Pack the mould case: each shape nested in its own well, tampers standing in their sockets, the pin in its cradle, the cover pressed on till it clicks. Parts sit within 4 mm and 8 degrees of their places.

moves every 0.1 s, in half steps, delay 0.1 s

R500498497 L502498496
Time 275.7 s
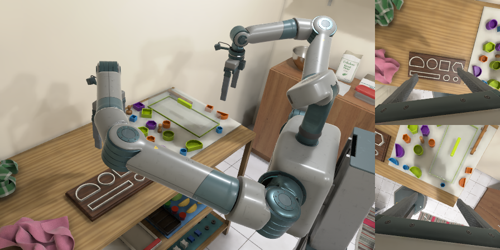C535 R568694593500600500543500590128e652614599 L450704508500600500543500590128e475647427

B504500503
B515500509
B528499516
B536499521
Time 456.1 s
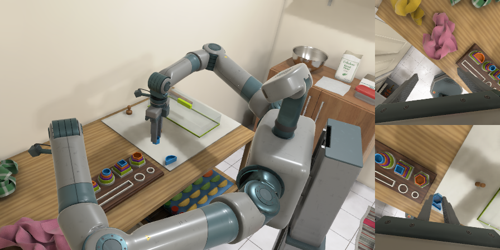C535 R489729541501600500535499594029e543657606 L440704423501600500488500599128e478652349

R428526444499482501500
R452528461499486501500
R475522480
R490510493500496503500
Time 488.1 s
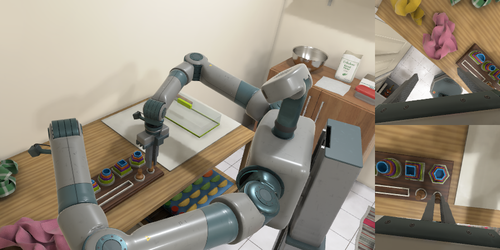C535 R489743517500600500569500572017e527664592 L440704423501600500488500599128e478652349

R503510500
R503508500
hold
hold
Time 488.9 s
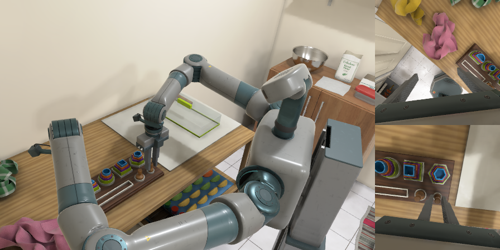C535 R489745517500600500569500572027e527665592 L440704423501600500488500599128e478652349

R501498501
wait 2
R503472500
R503446503
R505432517
R507438537
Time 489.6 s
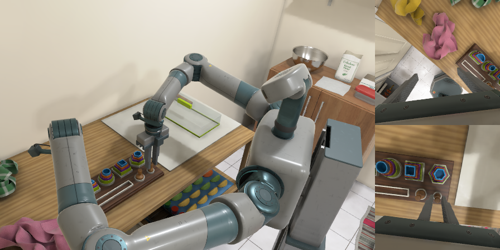C535 R489742517500600500569500572027e527663592 L440704423501600500488500599128e478652349

R514454570
R517464602
R521474624e588494579
R523480635e597498579
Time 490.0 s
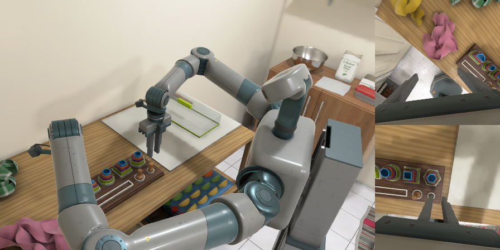C535 R490733527500600500569500572027e535659599 L440704423501600500488500599128e478652349

R525486639500498500500e599502572
R523488641e601506566
R523490641e599508558
R523492641e593510549
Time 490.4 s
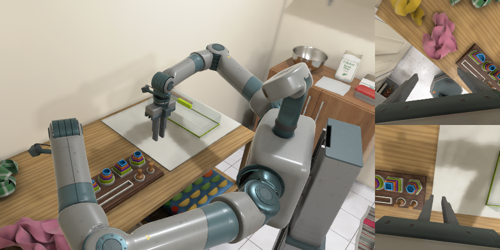C535 R494730550500600500569500573027e553659612 L440704423501600500488500599128e478652349

R523492641e591510543
R524494642e589514539
R523496641e583510532
R523496641
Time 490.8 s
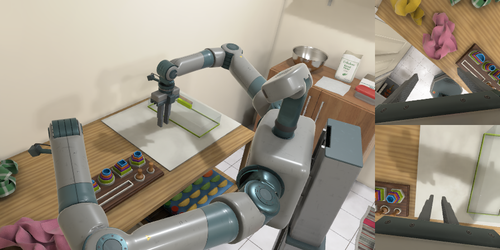C535 R498729574500600499568501573027e570660621 L440704423501600500488500599128e478652349

R523496641
R523496641
R523498641
R523498641
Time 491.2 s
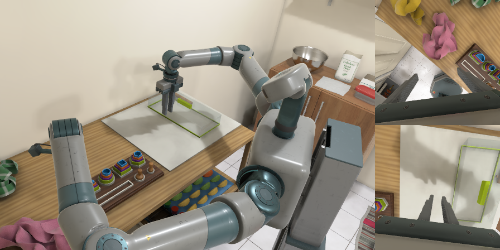C535 R501728598500600499568501573027e583663625 L440704423501600500488500599128e478652349

R523500641e538506508
R525500639e527500505
R523500638
R523500638
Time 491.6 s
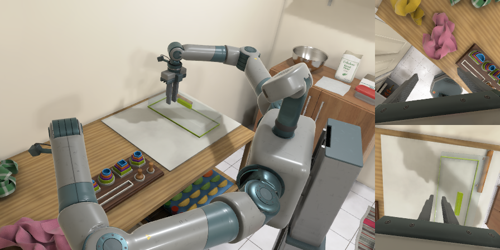C535 R505729623500600499569501573027e591664627 L440704424501600500488500599128e478652349

R522500639
R522502639503498500500
R522506639
R520508638e466504493
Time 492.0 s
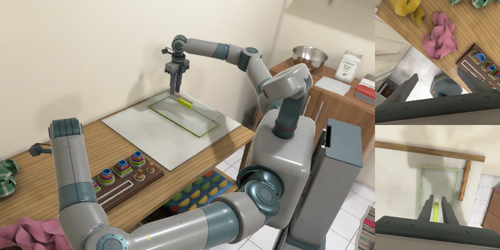C535 R509729647500600499568501573027e592665627 L440704424501600500488500599128e478652349

R519512633e452500490
R519518625
R514528599
R511540570
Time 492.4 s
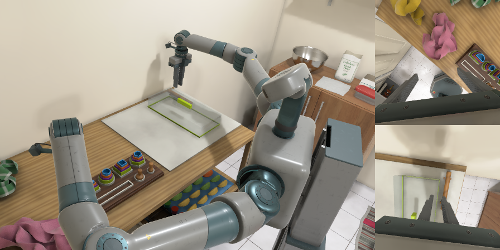C535 R513732670500600498568501574027e586666626 L440704424501600500488500599128e478652349

R505550537
R501556516
R500540503
hold
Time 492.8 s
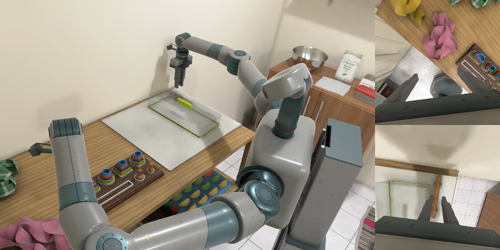C535 R514740679500600499568501573027e580670625 L440704424501600500488500599128e478652349

R500504497
hold
hold
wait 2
R500496494
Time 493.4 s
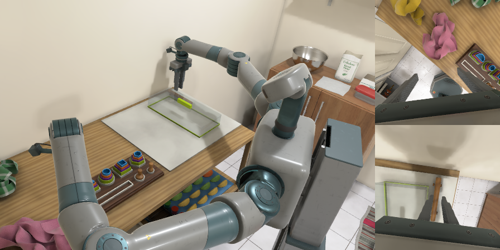C535 R514743679500600500568500573027e580671625 L440704424501600500488500599128e478652349

hold
hold
hold
R502512496
R503526494
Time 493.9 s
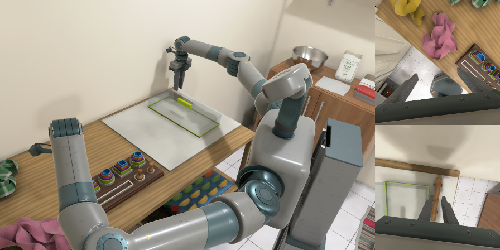C535 R514742679500600500568500573027e580671625 L440704424501600500488500599128e478652349

R502538493
R502542496
R502538496
R500530497
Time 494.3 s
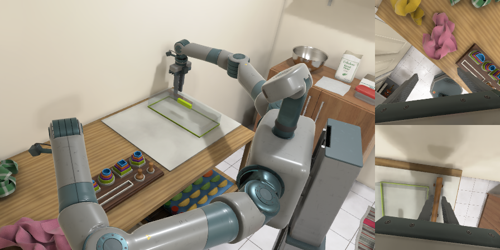C535 R514748678500600500568500573027e580674625 L440704424501600500488500599128e478652349

R500520497
R501510499
R503504497
hold
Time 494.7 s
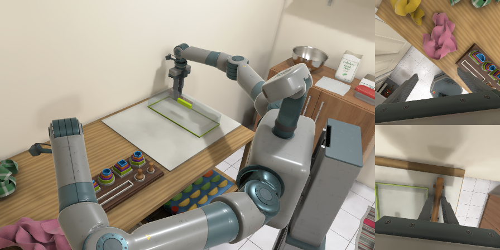C535 R514753678500600500568500573027e580676625 L440704424501600500488500599128e478652349

hold
R501498499500500500474
hold
hold
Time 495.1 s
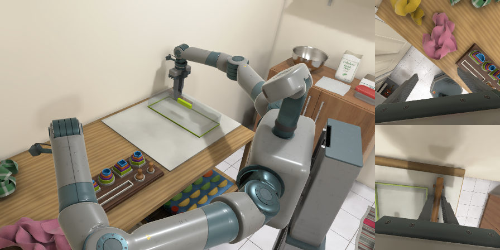C535 R514753678500600500568500573020e580676625 L440704424501600500488500599128e478652349

hold
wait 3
R503470497
R503440497e499470499 Le497500503
R501406499e497452497
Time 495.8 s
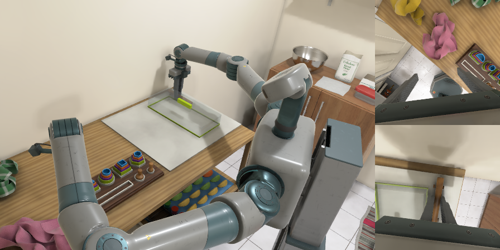C535 R514753678500600500568500573020e580676625 L440704424501600500488500599128e478652349

R502390496e494452497
R498396486500496500500e497460497
R494414470500492500500e503468500
R483436442500484500500e513474502
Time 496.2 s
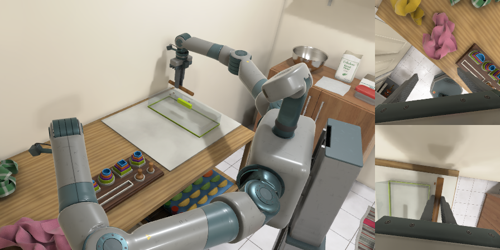C535 R514736678500600500568500574020e582668625 L440704424501600500488500599128e478652349

R475452413500478500500e520478503
R468464387499472499500
R465472373499472499500
R463480367497472500500
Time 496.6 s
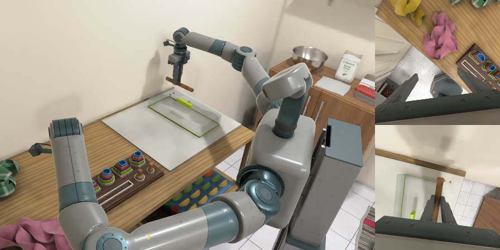C535 R510727666500600501559499581020e586664626 L440704424501600500488500599128e478652349

R463486365497472500500
R463490365497472500500e487490495
R461492366497470500500
R460494365499470501500
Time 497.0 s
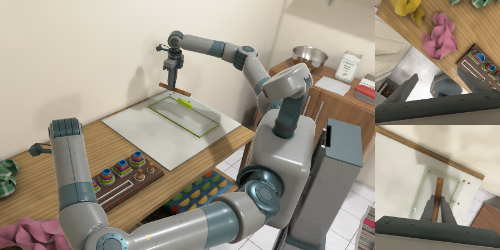C535 R503725644500600501544499590020e587663626 L440704424501600500488500599128e478652349

R460496365499472501500
R463498365497472500500
R463498365497472500500e444494484
R461498366499472499500e437488480
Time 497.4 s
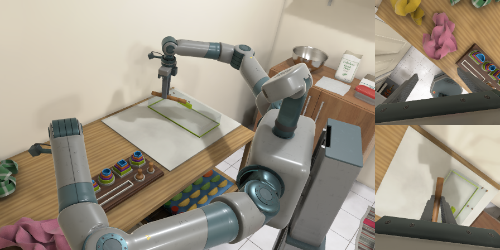C535 R496724621500600501529499596020e582662625 L440704424501600500488500599128e478652349

R461498366500472500500e434486477
R463498367500472500500
R463500367499472501500
R463500367497472500500
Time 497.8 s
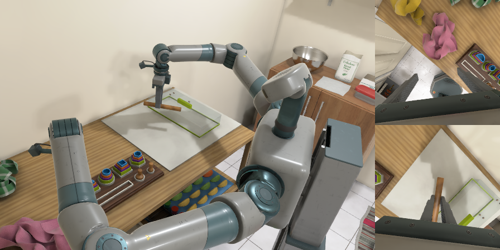C535 R489724599500600501512499599020e571660621 L440704423501600500488500599128e478652349

R463502367497472500500
R463502367499472499500e412492454
R463502367500470500500e409492448
R463502367500470500500e411492444
